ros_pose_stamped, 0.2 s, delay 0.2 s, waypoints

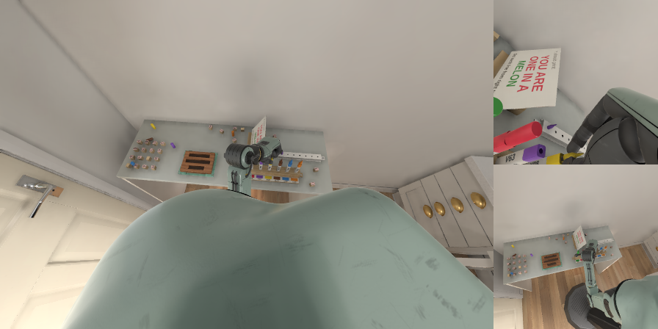R 330 -327 143, -27 -31 -91, 49 -86 14, 0, tips 19 42 148, 22 67 150, 8 53 80, -13 51 71. Base. Head -33 62. Camera 84 -35 775, 39 -25 -88, -54 -84 0
pose: {position: {x: 0.3299, y: -0.3265, z: 0.1431}, orientation: {x: 0.949, y: 0.238, z: -0.170, w: 0.119}}
gripper: {position: 0.0000}
thumb: {thumb_x: 0.0194, thumb_y: 0.0419, thumb_z: 0.1483}
index: {index_x: 0.0224, index_y: 0.0667, index_z: 0.1503}
middle: {middle_x: 0.0079, middle_y: 0.0532, middle_z: 0.0798}
ring: {ring_x: -0.0135, ring_y: 0.0506, ring_z: 0.0708}
base: {forward: 0.0000, left: 0.0000, turn_left: 0.000}
head: {pan: -0.576, tilt: 1.084}

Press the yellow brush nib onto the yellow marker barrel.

pose: {position: {x: 0.3303, y: -0.3259, z: 0.1388}, orientation: {x: 0.949, y: 0.238, z: -0.170, w: 0.119}}
thumb: {thumb_x: 0.0204, thumb_y: 0.0538, thumb_z: 0.1450}
index: {index_x: 0.0235, index_y: 0.0547, index_z: 0.1462}
middle: {middle_x: 0.0081, middle_y: 0.0536, middle_z: 0.0776}
ring: {ring_x: -0.0135, ring_y: 0.0503, ring_z: 0.0690}
head: {pan: -0.570, tilt: 1.083}
